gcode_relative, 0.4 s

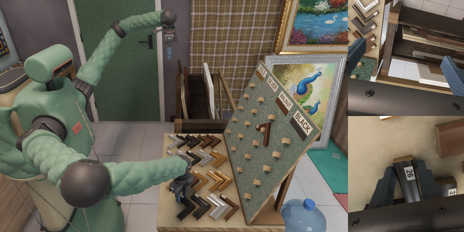R 680 -261 755, 0 0 -100, 71 71 0, 32. L 609 379 1239, 0 0 -100, 0 100 0, 110. Base. Camera 672 -1014 1689, -2 84 -54, 100 2 -1

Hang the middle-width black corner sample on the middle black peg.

T1 G91 G1 X0.2 Y-0.2 Z11.1 A0.1 B-1.1 C0.0 S0.0
T2 G91 G1 X0.4 Y0.0 Z-0.2
